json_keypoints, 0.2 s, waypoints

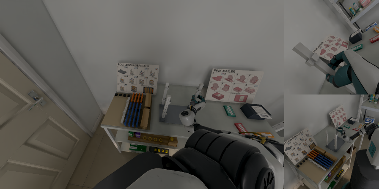R 259 -656 188, 76 -65 -10, -64 -76 8, 15, tips 15 32 124, 24 61 125, 6 62 125, -10 43 56, -22 42 51. Base. Camera 57 -50 711, 60 -37 -71, -53 -85 0
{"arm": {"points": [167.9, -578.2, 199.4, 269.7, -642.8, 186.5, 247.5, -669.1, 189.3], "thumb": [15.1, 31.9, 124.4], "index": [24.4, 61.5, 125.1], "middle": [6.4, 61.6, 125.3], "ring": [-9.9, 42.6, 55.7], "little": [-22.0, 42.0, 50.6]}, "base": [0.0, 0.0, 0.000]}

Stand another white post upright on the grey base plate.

{"arm": {"points": [169.5, -588.4, 201.3, 266.2, -657.9, 183.5, 252.6, -673.9, 184.3], "thumb": [17.8, 53.0, 117.3], "index": [22.6, 51.6, 122.0], "middle": [5.7, 50.2, 120.3], "ring": [-10.0, 42.7, 55.6], "little": [-21.6, 42.1, 50.5]}, "base": [0.0, 0.0, 0.001]}
